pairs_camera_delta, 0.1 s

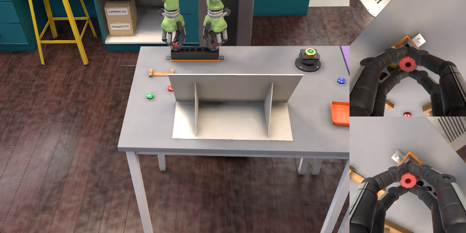R -1 -302 1747, 6 70 71, 78 -47 40, 0, tips 19 -5 146, 18 7 146, -18 7 146, -18 -5 145. L 169 -298 1731, 6 70 72, 70 48 -53, 0, tips 19 5 145, 18 -6 146, -18 -1 144, -18 5 144. Base. Camera 1961, -6 -70 -71

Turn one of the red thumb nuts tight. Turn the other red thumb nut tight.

R: position x=+1 y=+0 z=-1 rotation rx=+1.7 ry=+19.3 rz=+19.5 thumb thumb_x=-1 thumb_y=+11 thumb_z=-5 index index_x=+0 index_y=-15 index_z=-7 middle middle_x=+0 middle_y=-15 middle_z=-7 ring ring_x=+0 ring_y=+13 ring_z=-6 | L: position x=+1 y=+0 z=-1 rotation rx=+1.3 ry=+18.8 rz=+19.4 thumb thumb_x=+0 thumb_y=-6 thumb_z=-4 index index_x=+0 index_y=+15 index_z=-7 middle middle_x=+0 middle_y=+10 middle_z=-6 ring ring_x=+0 ring_y=-11 ring_z=-6 | base forward=+0 left=+0 turn_left=+0.0
